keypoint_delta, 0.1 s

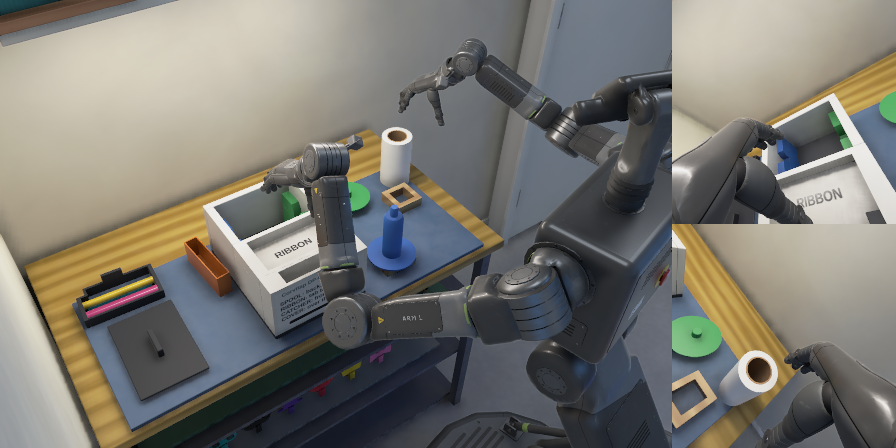R 215 983 1477, -1 100 0, -83 -1 56, 96, tips 15 -12 123, 21 106 124, 4 106 125, -13 107 122, -28 104 102. L -100 942 1094, -5 99 10, 70 11 -71, 96, tips 15 12 123, 21 -106 124, 4 -106 125, -13 -107 122, -28 -104 102. Base. Camera 1222, -1 68 73, 100 1 0

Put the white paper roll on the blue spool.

R454512508502498499502500499 L500500500 B500500500
